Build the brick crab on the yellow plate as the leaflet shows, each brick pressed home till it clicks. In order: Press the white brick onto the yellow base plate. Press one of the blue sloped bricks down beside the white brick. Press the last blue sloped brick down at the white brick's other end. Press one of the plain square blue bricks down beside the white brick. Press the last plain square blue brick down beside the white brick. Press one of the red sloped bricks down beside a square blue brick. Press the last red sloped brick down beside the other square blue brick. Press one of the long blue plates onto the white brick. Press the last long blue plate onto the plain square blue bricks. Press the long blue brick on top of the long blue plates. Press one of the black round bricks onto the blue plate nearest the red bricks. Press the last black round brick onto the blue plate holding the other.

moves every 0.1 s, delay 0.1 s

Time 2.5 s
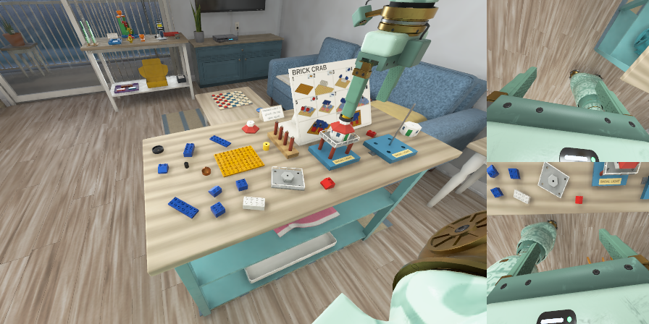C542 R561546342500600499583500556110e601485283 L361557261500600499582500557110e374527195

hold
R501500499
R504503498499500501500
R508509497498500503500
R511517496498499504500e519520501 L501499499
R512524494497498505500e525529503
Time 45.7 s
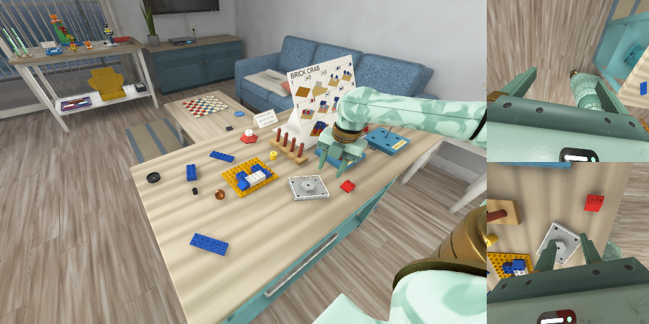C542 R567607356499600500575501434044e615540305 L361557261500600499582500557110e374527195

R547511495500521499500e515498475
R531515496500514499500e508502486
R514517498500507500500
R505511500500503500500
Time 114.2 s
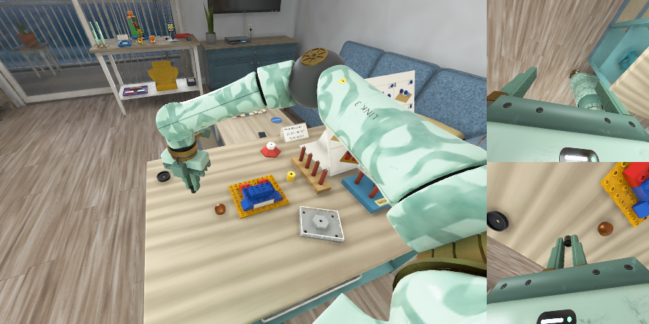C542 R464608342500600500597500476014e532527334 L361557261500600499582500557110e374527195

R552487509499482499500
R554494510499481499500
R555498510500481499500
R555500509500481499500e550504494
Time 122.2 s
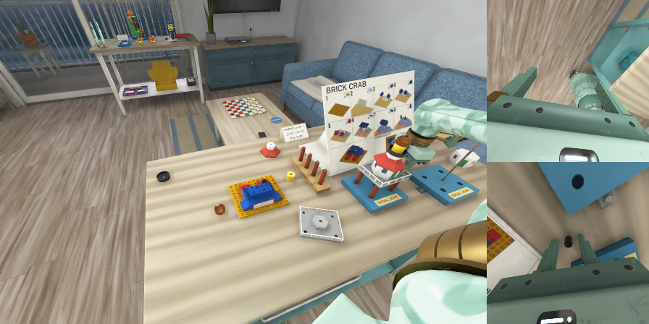C542 R630622371500600500503500400021e615544304 L361557261500600499582500557110e374528195

hold
hold
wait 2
R500489499500499500500
R500473499500497500500
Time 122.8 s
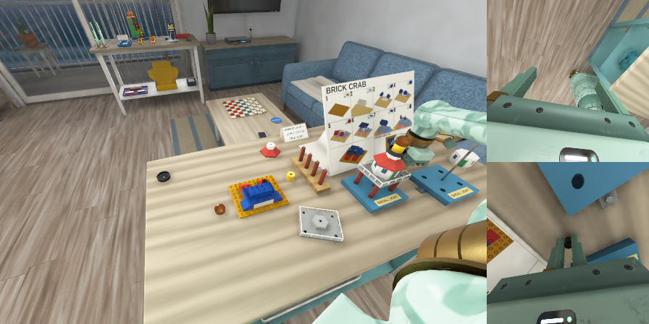C542 R630622371500600500503500400014e615544304 L361557261500600499582500557110e374528195

R497458500500493500500
R494449501499489500500
R488448502499487500500
R481451504500485500500
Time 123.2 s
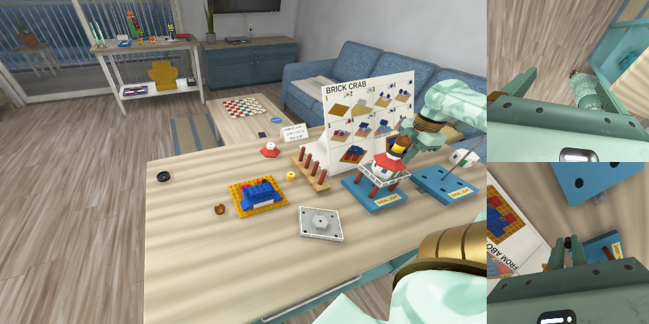C542 R628606372500600501513501401014e617544300 L361557261500600499582500557110e374528195

R470459507500484500500
R460469510499483500500
R452482511499481499500
R448492510500480500500
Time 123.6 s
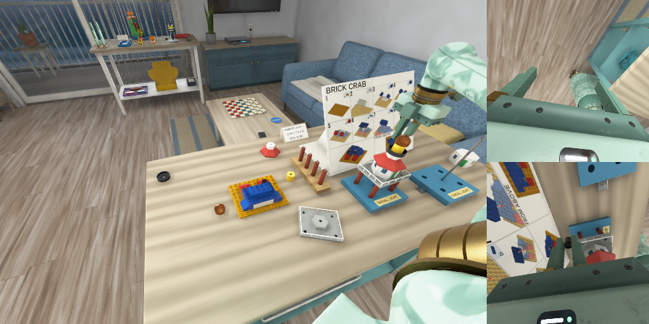C542 R615588375500600500536501407014e616541303 L361557261500600499582500557110e374528195

R447497506500480501500
R447499501500480501500
R448499496500480500500
R448499493500479500500
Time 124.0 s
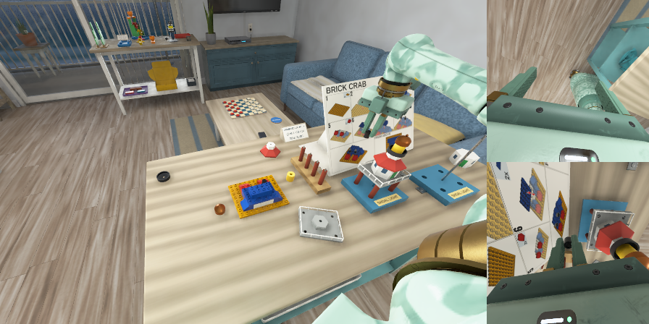C542 R592586377500600500563500422014e612539308 L361557261500600499582500557110e374528195

R447499490500479501500
R448499487500479501500
R448499484500478500500
R450499483500479500500
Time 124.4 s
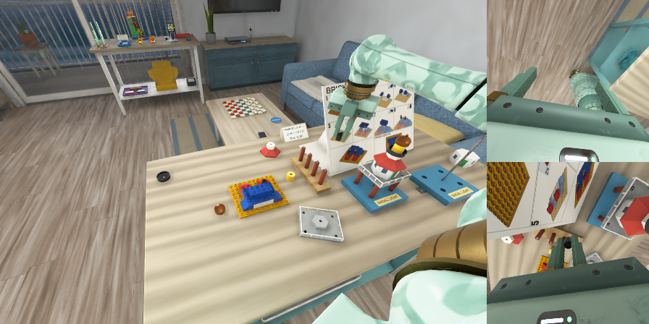C542 R569586373500600500585500447014e608538312 L361557261500600499582500557110e374528195

R450499482500479501500
R450500481499479501500e483493516
R450500481499480500500e481490516
R450499481500481500500
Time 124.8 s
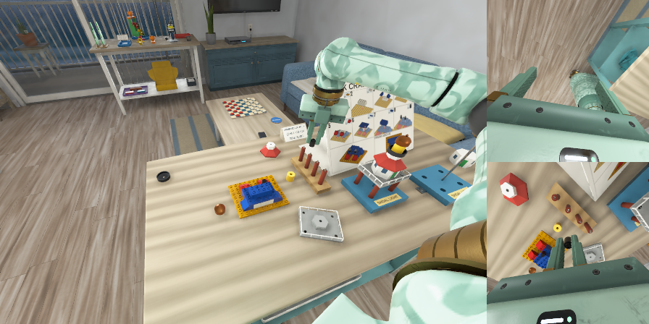C542 R546586365500600500597500477014e602536318 L361557261500600499582500557110e374528195

R450501481500481501500
R450504481500482501500
R450509481500483501500
R453515481500484500500
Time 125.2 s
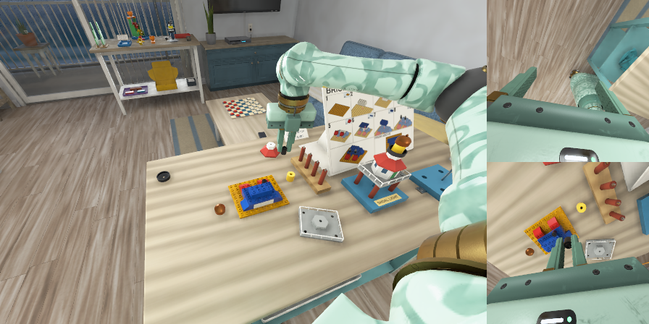C542 R524587356500600500600500506014e590533326 L361557261500600499582500557110e374528195

R459525484500486500500
R466533488500488501500
R479535493500490501500
R492531497501494501500
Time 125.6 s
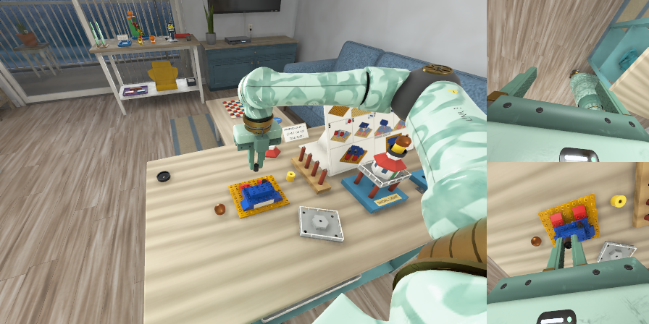C542 R505598349501600499596500528014e576536333 L361557261500600499582500557110e374527195

R499517499501497501500
R501505500
hold
hold
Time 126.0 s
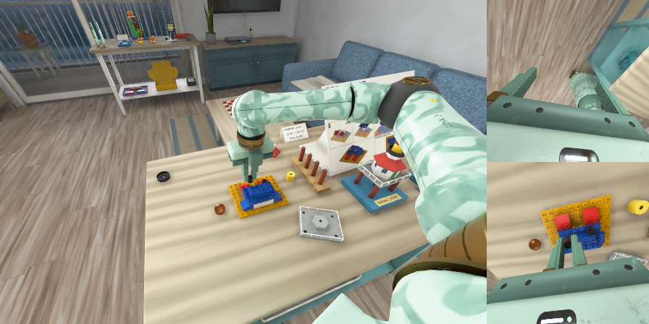C542 R503606348500600500594500535014e574540334 L361557261500600499582500557110e374528195

hold
hold
R501499500
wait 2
R500507500499500500500
R500515500
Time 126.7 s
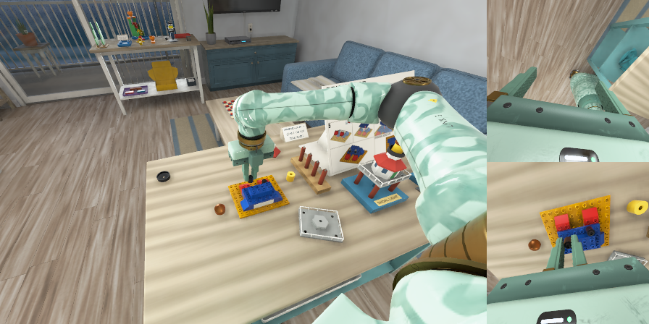C542 R503607348500600500594500534014e574540334 L361557261500600499582500557110e374528195

R500515499499500500500
R501510497
R501506497
R501503499
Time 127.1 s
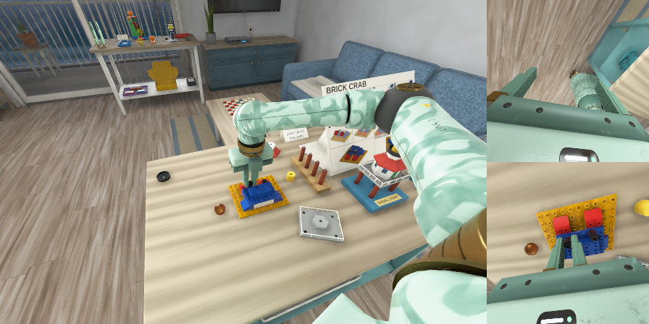C542 R503612347500600499594501534014e573543334 L361557261500600499582500557110e374528195

R500502500
R500503500
R500506499
R501509499
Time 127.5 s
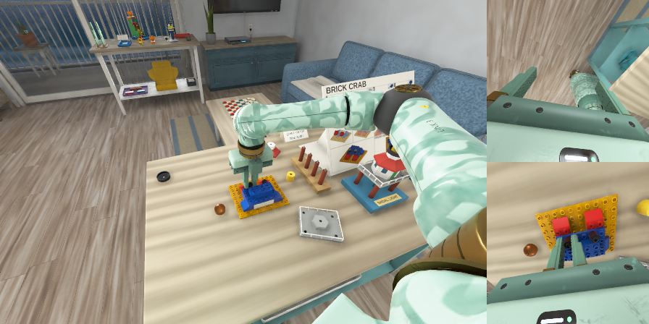C542 R503613347500600499594501534014e573543334 L361557261500600499582500557110e374528195

R501510499
hold
hold
hold
R501504500
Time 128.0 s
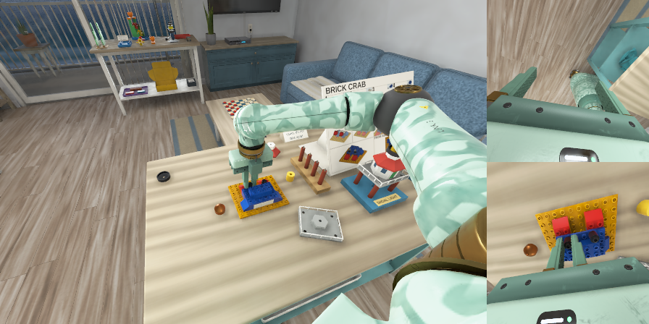C542 R503614348499600499594501534014e573544334 L361557261500600499582500557110e374528196

R501499500500500500500
R500495500
R499492500500500499500
R500496498500500499500
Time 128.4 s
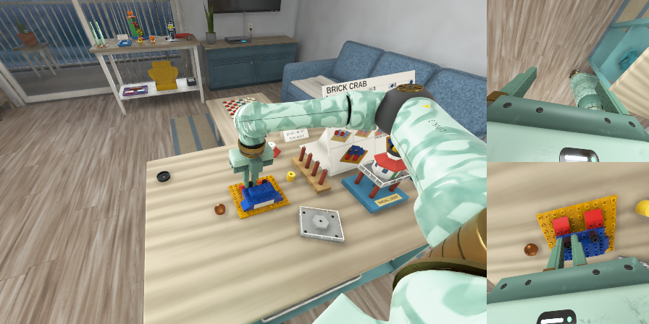C542 R503612347500600499594501534014e573543334 L361557261500600499582500557110e374527195

R500501498
R501503498
R500503499
R500503499
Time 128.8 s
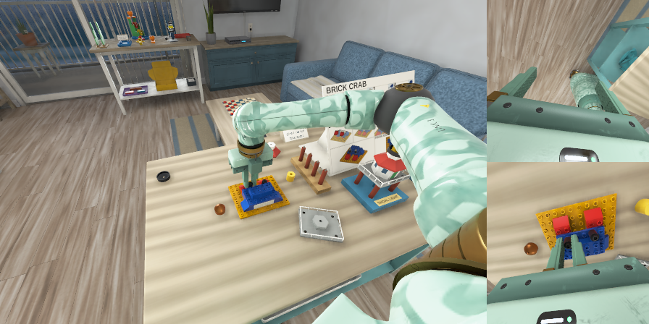C542 R503613347500600499594500534014e573543334 L361557261500600499582500557110e374527195

R500503500
R501506500
R501509500
R501510500
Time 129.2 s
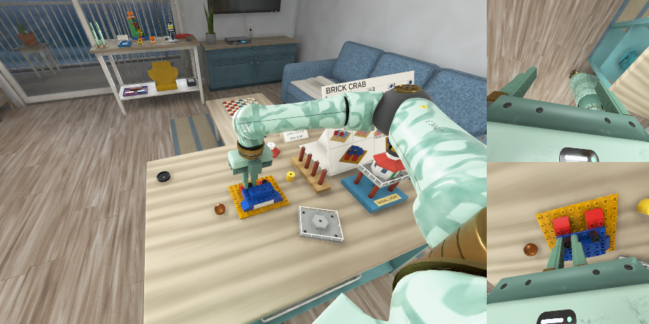C542 R503614347500600499594500534014e573544335 L361557261500600499582500557110e374528196

hold
hold
hold
R501503500
R501496500
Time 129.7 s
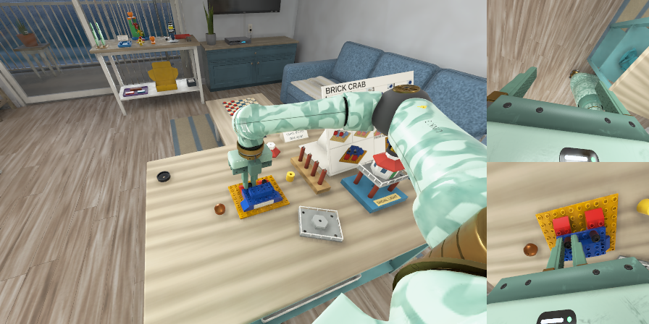C542 R503614347500600499594500534014e572544335 L361557261500600499582500557110e374528196

R501484500
R501475499
R501482499
R500494500
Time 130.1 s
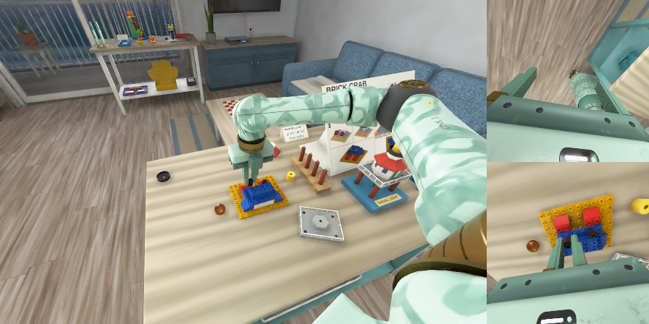C542 R503608347500600499594500534014e574541334 L361557261500600499582500557110e374527195

hold
hold
R500499499
hold
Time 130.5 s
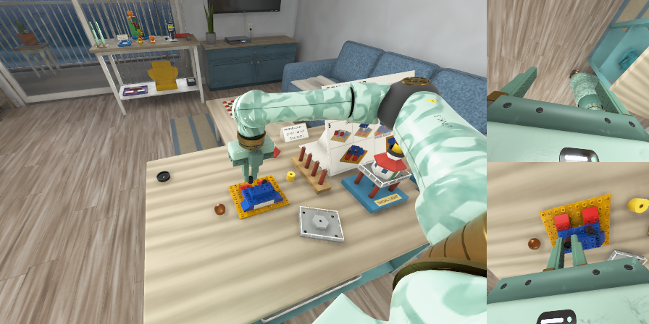C542 R503606347500600499594500534014e574540334 L361557261500600499582500557110e374527195

hold
R500500499
hold
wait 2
R500507500
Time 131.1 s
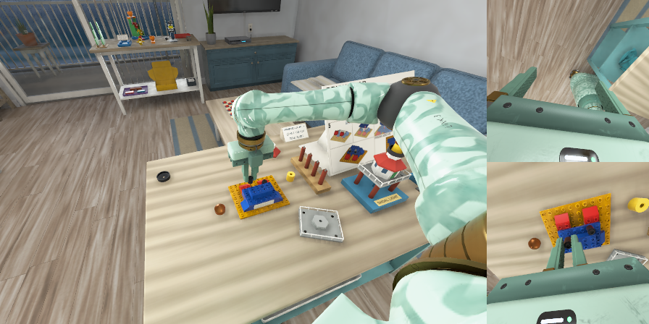C542 R503606347500600499594500534014e573540334 L361557261500600499582500557110e374527195

R500515501
R500514500
R501510498
R501506498
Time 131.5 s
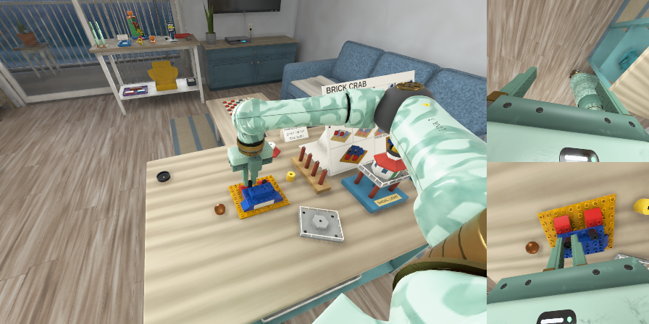C542 R503611347500600499594500534014e573542334 L361557261500600499582500557110e374527195

R501503499
R500503499
R500503499
R500506500
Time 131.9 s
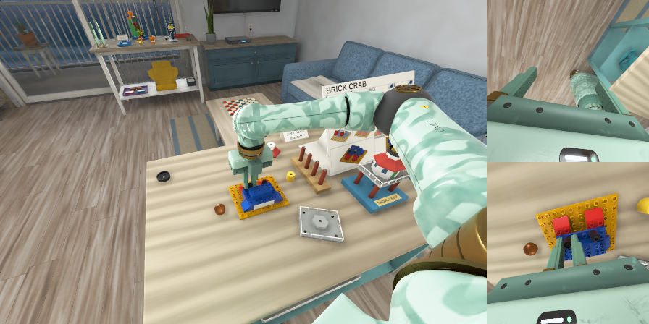C542 R503613346500600499594500534014e573543334 L361557261500600499582500557110e374527195

R501509500
hold
R501510500
hold
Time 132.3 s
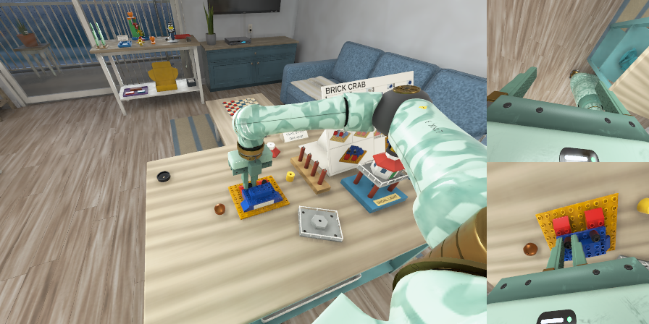C542 R503614347500600499594500534014e573544335 L361557261500600499582500557110e374528196

hold
R501504499
R501499499500500500500
R501495500
R501492501500499500500
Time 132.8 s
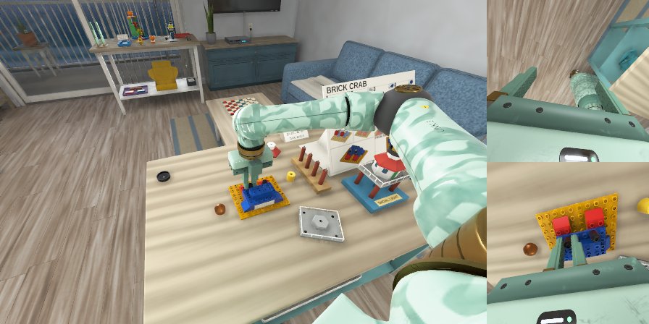C542 R503613346500600499594500534014e573543334 L361557261500600499582500557110e374527195

R501495499
R501501498e500497500
R500504499
R500503499
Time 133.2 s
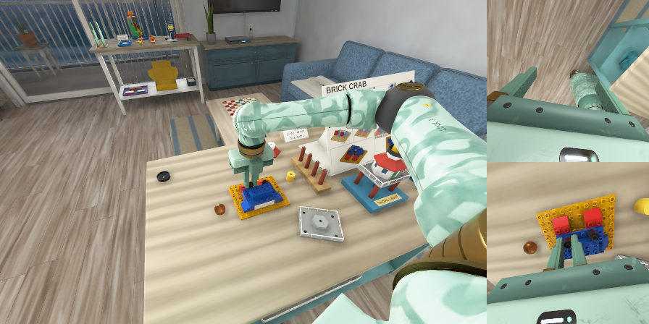C542 R504612346500600499594500535014e573542334 L361557261500600499582500557110e374527195

R501503499
R501503499
R500506500
R500509500
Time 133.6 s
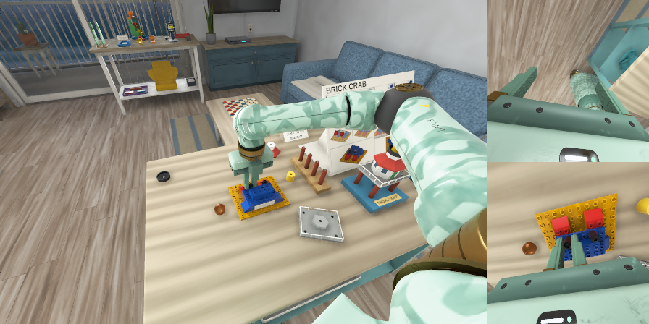C542 R503613346500600499594500535014e573543334 L361557261500600499582500557110e374528195

R500510500
hold
hold
hold
R500503499
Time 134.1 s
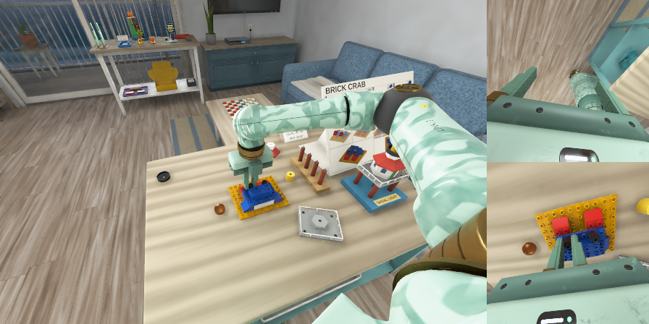C542 R503614347500600499594500535014e573543335 L361557261500600499582500557110e374528196

R500496499
R500484499
R501475499
R501482499
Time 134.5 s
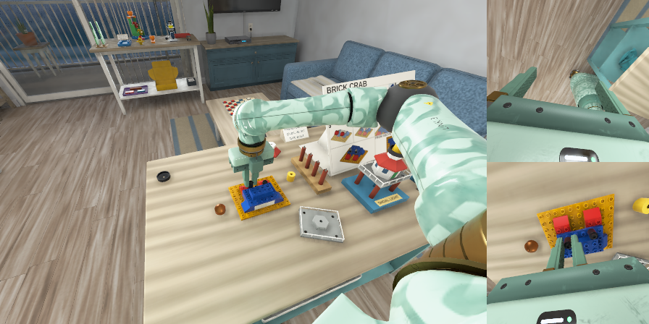C542 R504609346500600499594500535014e574542334 L361557261500600499582500557110e374527195

R500494500
hold
hold
R500507500
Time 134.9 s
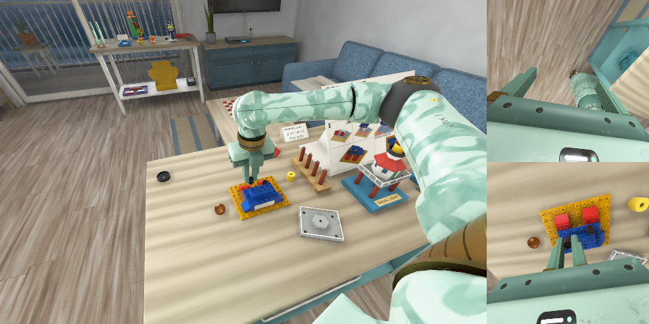C542 R503606346500600499594500535014e574540334 L361557261500600499582500557110e374527195

R499515501500499500500
R500515500
R501510498
R501506498
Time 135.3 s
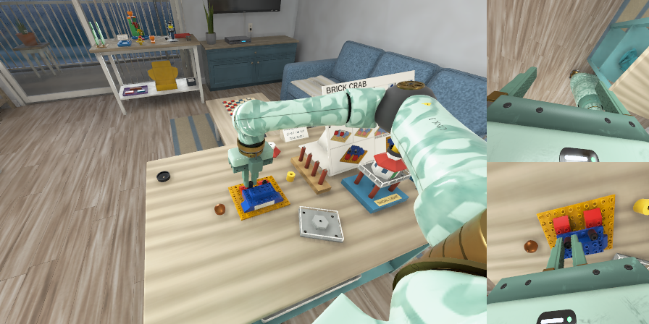C542 R503612346501600499593500536014e573542334 L361557261500600499582500557110e374527195

R500504498
R500503499
R500503500
R500505500
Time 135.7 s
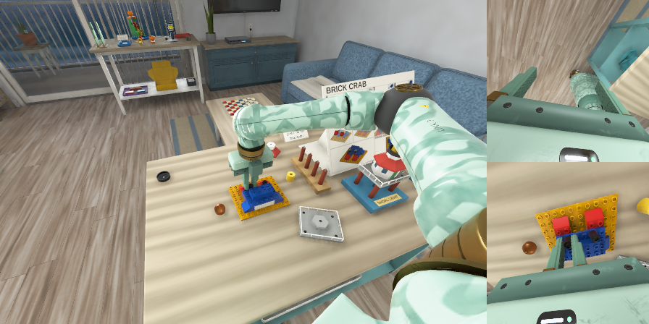C542 R503614346500600499593500536014e573543334 L361557261500600499582500557110e374527195

R500508499
hold
hold
hold
R501502499
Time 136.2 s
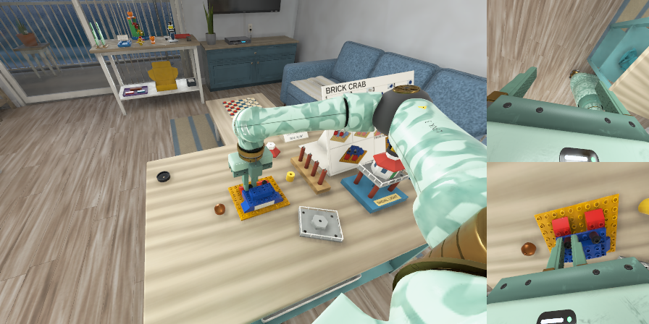C542 R503615346500600499593500536014e573544334 L361557261500600499582500557110e374528195

R501499499500500500514
R500498499
R500497500
R500497500
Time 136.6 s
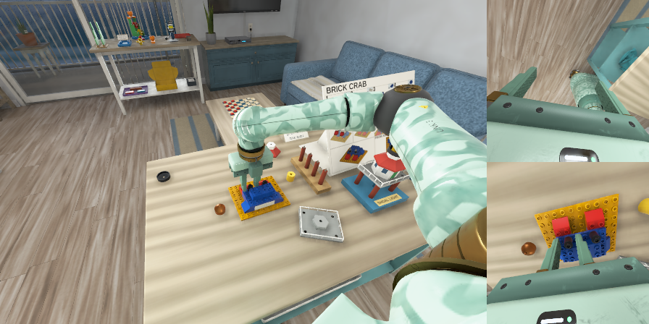C542 R503614346501600499593500536028e573543334 L361557261500600499582500557110e374528195

R500495500
R501488499
R502479500500500500540
R506467502500500500540
